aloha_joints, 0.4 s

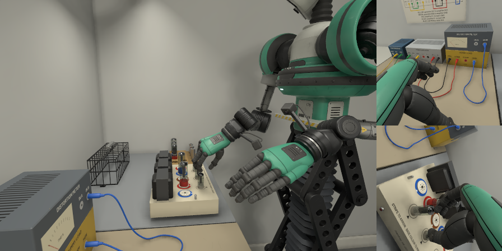R joints 10 10 -56 107 -28 -85 27, 382 -2 131, 19 -40 -90, 94 35 5, 31, tips 15 23 124, 21 67 124, 7 70 125, -10 40 66, -22 39 60. L joints -47 19 12 140 3 -35 60, 339 279 201, 50 -32 -80, -78 -57 -26, 96, tips 15 12 123, 21 -106 124, 4 -106 125, -13 -107 122, -28 -104 102. Torso joints 462. Base. Camera 507 686 411, -9 -98 -18, -100 10 -1
[-0.825, 0.327, 0.216, 2.447, 0.047, -0.613, 1.046, 1.00, 0.015, 0.012, 0.123, 0.021, -0.106, 0.124, 0.004, -0.106, 0.125, -0.013, -0.107, 0.122, -0.028, -0.104, 0.102, 0.178, 0.172, -0.974, 1.874, -0.488, -1.476, 0.466, 0.32, 0.015, 0.023, 0.124, 0.021, 0.067, 0.124, 0.007, 0.070, 0.125, -0.010, 0.040, 0.066, -0.022, 0.039, 0.060, 0.462, 0.000, 0.000, 0.000]

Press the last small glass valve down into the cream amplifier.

[-0.816, 0.332, 0.215, 2.443, 0.050, -0.621, 1.046, 1.00, 0.015, 0.012, 0.123, 0.021, -0.106, 0.124, 0.004, -0.106, 0.125, -0.013, -0.107, 0.122, -0.028, -0.104, 0.102, 0.184, 0.166, -0.969, 1.860, -0.468, -1.492, 0.447, 0.57, 0.015, 0.012, 0.124, 0.027, 0.089, 0.126, 0.006, 0.082, 0.125, -0.010, 0.040, 0.066, -0.021, 0.039, 0.060, 0.462, 0.000, 0.000, 0.000]
